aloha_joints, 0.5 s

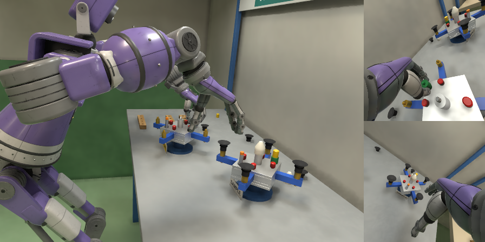R joints 108 94 -63 124 -99 72 -148, 432 -369 249, 0 0 -100, 100 0 0, 96, tips 15 -12 123, 21 106 124, 4 106 125, -13 107 122. L joints 135 39 -119 119 53 -51 75, 506 59 123, 2 -1 -100, -92 38 -2, 15, tips 15 -31 124, 24 -62 125, 7 -60 125, -10 -43 56. Torso joints 415. Base. Camera 199 -972 468, 23 92 -31, 97 -22 6
[2.358, 0.675, -2.081, 2.081, 0.933, -0.882, 1.315, 0.16, 0.015, -0.031, 0.124, 0.024, -0.062, 0.125, 0.007, -0.060, 0.125, -0.010, -0.043, 0.056, 1.881, 1.636, -1.100, 2.162, -1.725, 1.262, -2.579, 1.00, 0.015, -0.012, 0.123, 0.021, 0.106, 0.124, 0.004, 0.106, 0.125, -0.013, 0.107, 0.122, 0.415, 0.000, 0.000, 0.000]

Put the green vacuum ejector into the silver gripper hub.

[2.325, 0.673, -2.083, 2.075, 0.892, -0.879, 1.332, 0.01, 0.016, -0.044, 0.120, 0.023, -0.055, 0.123, 0.006, -0.053, 0.123, -0.010, -0.042, 0.056, 1.881, 1.635, -1.099, 2.161, -1.725, 1.262, -2.579, 1.00, 0.015, -0.012, 0.123, 0.021, 0.106, 0.124, 0.004, 0.106, 0.125, -0.013, 0.107, 0.122, 0.415, 0.000, 0.000, 0.000]
